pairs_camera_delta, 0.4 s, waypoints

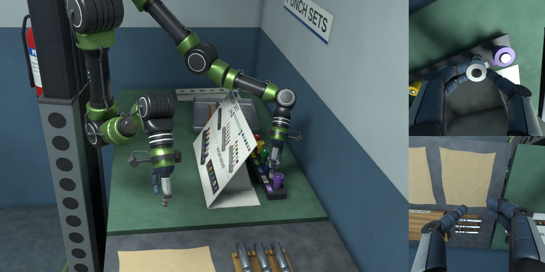R -108 154 1080, -5 85 52, -29 -51 81, 34, tips 0 -26 146, 12 25 147, -12 25 147. L 260 96 1534, -5 85 52, -30 48 -82, 28, tips 0 23 145, 12 -22 146, -12 -21 146. Base. Camera 1798, 4 -85 -52

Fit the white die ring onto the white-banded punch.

R: position x=+0 y=+0 z=+0 rotation rx=-0.1 ry=+0.0 rz=+0.0 grip=+1 thumb thumb_x=+0 thumb_y=+0 thumb_z=+0 index index_x=+0 index_y=+0 index_z=+0 middle middle_x=+0 middle_y=+0 middle_z=+0 | L: position x=+0 y=+5 z=+3 grip=-15 thumb thumb_x=+0 thumb_y=-12 thumb_z=-4 index index_x=+0 index_y=+12 index_z=-4 middle middle_x=+0 middle_y=+9 middle_z=-3 | base forward=+0 left=+0 turn_left=+0.0
